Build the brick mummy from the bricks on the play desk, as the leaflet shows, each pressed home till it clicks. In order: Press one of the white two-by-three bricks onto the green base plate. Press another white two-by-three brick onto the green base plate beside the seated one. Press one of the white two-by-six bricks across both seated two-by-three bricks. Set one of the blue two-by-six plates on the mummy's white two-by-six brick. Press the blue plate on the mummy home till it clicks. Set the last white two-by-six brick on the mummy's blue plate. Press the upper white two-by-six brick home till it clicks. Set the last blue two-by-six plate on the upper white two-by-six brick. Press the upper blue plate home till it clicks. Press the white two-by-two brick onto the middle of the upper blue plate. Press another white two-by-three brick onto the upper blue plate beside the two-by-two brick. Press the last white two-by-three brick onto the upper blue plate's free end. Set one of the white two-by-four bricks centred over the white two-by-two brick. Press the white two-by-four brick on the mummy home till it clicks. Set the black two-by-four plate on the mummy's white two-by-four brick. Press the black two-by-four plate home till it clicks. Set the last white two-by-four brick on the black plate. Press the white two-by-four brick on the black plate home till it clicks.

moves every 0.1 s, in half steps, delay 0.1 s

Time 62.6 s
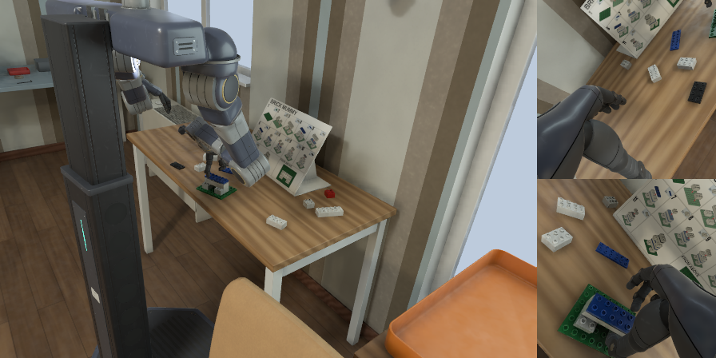C528 R465675588498600502556500583068t517501624i519599625m504568618r490540566l478539560e499626501 L389644665500600500402500480096t515512623i521394624m504394625r487393622l472396602e393612598

Rt500495499i502502499m502518500
hold
hold
R504498502502500498500t500505501i500491501m500494500
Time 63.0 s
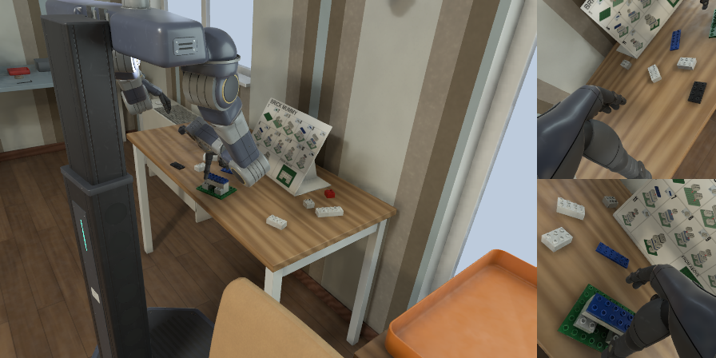C528 R465675588498600502556500583096t515488623i523605624m506606625r490540566l478539560e499626501 L389644665500600500402500480096t515512623i521394624m504394625r487393622l472396602e393612598

R508496508504500496500t500512501m500488500e505492510
R513494517508500492500t500509501i500492501m500488500
R519494523513500489500t500506500i500494500m500495500
R519494525513500489500t500504500i500496500m500499500
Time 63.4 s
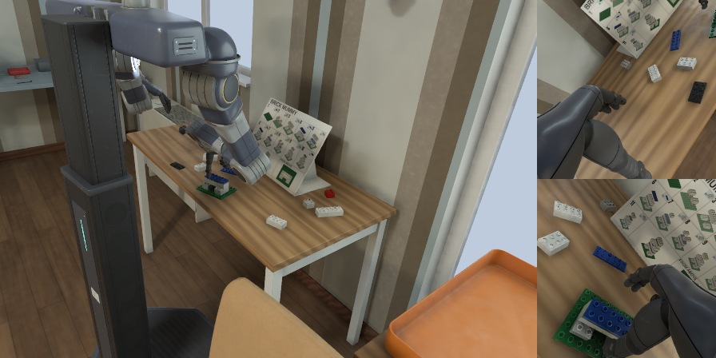C528 R467674590501600505556495583084t515497624i523597625m506596625r490540566l478539560e500625502 L389644665500600500402500480096t515512623i521394624m504394625r487393622l472396602e393612598

R517494525513500491500t500514501i500492501m500494500r500500498l501500498
R515498519511500491500t500506501i500497501m500497500r500499500l501500500
R509500511508500494500t500499500i500501500m500499500r500500501
Rl500500501
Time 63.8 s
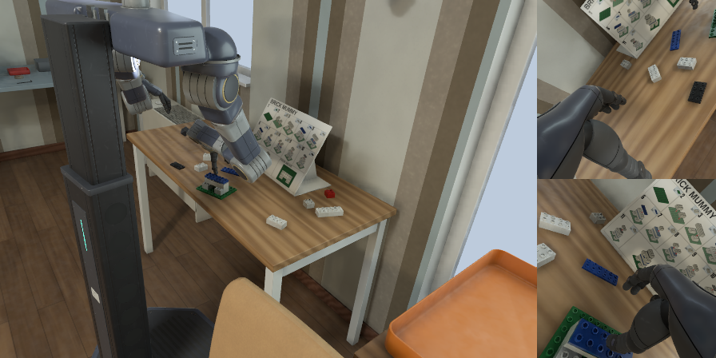C528 R471673596509599514555484582068t515507625i523589626m506591625r490540565l479539559e500624504 L389644665500600500402500480096t515512623i521394624m504394625r487393622l472396602e393612597

R500498498
R500498498
hold
R500500498
R500506498
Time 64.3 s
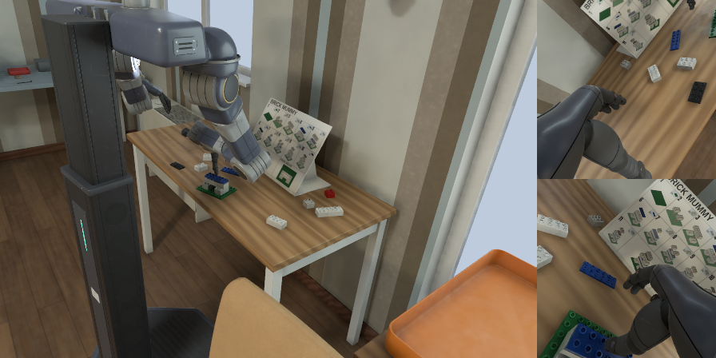C528 R472673597510598515555482582076t515502625i523592625m506592625r490540566l479539560e500624504 L389644665500600500402500480096t515512623i521394624m504394625r487393622l472396602e393612597

R502510496500500498500
R502512496
R502512496
R502512496
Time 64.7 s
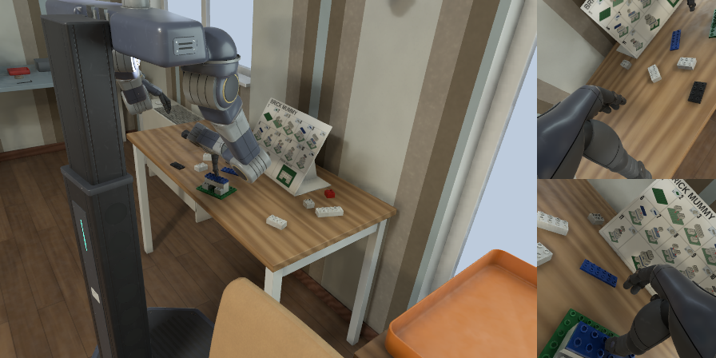C528 R472675597510598515555482582076t515502625i523592625m506592625r490540566l479539560e499624503 L389644665500600500402500480096t515512623i521394624m504394625r487393622l472396602e393612597

R502516496
R502522496
R502526494
R502532494t501500500
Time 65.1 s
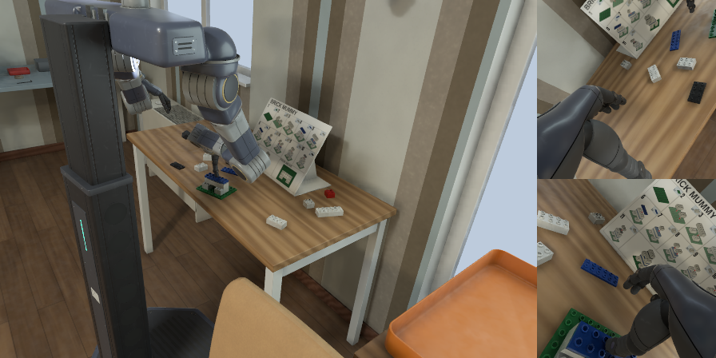C528 R472676597509598515555482582076t514501624i523592625m506592625r490540566l479539560e499624504 L389644665500600500402500480096t515512623i521394624m504394625r487393622l472396602e393612597

R504536492
R504538492
R505544490502502496500
R505546490t502500501
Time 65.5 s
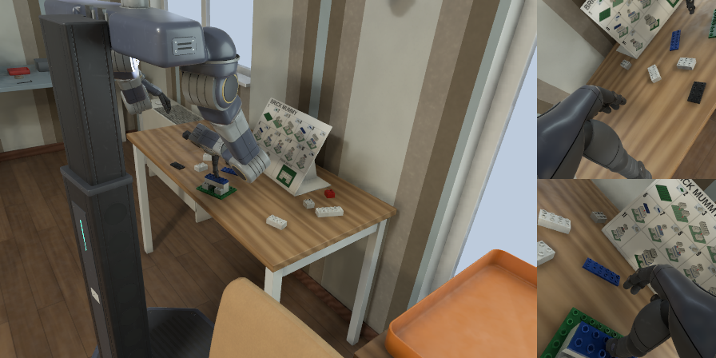C528 R472677597508599514555484582076t514501624i523593625m506592625r490540566l479539560e499624504 L389644665500600500402500480096t515512623i521394624m504394625r487393622l472396602e393612598

R505552490t503500501
hold
hold
R505540488t505501502e496506494
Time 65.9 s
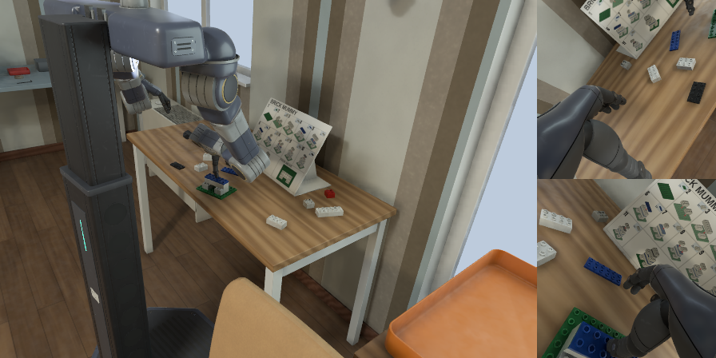C528 R472677598506599513554485583076t513501624i523593625m506592625r490540566l479539560e499624504 L389644665500600500402500480096t515512623i521394624m504394625r487393622l472396602e393612598

R503526490
R502516494
R500506494
R498500494t505500500
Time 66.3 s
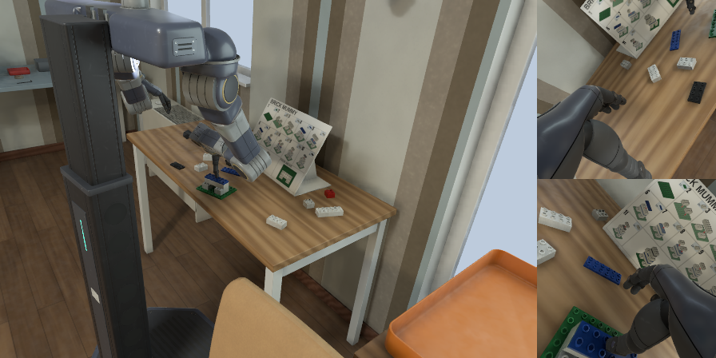C528 R472677597507599512555486582076t514502625i523593625m506592625r490540566l479539560e500624505 L389644665500600500402500480096t515512623i521394624m504394625r487393622l472396602e393612598

R498494496
R498490498t504499500
R500484498
R500480498t498500500
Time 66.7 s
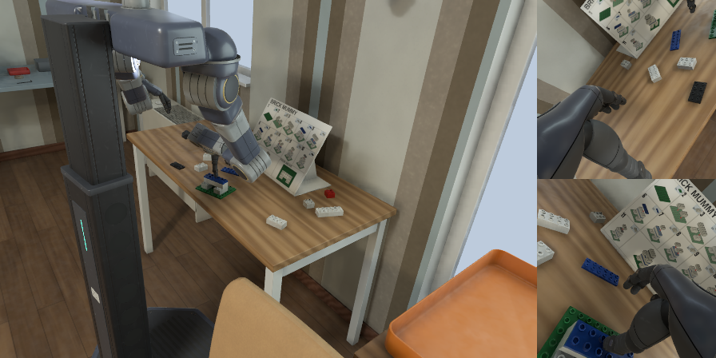C528 R472676597510598514555483582076t518502625i523593625m506592625r490540566l479539560e499624504 L389644665500600500402500480096t515512623i521394624m504394625r487393622l472396602e393612598

R502478498t497500499
R500474496t497500499
R500472496
R500482498t499500500
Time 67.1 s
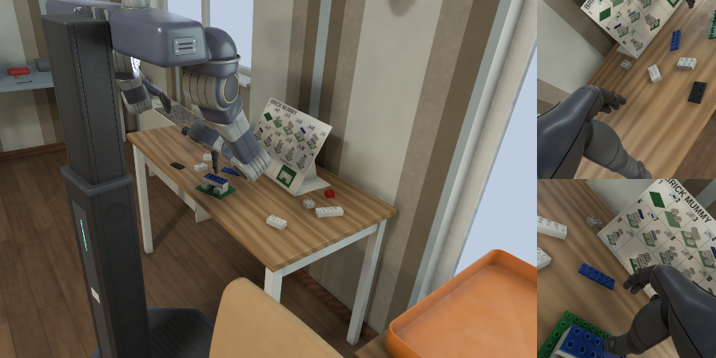C528 R472671597510598515555482582076t516501624i523593625m506592625r490540566l479539560e500624504 L389644665500600500402500480096t515512623i521394624m504394625r487393622l472396602e393612598

hold
hold
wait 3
R502500496
hold
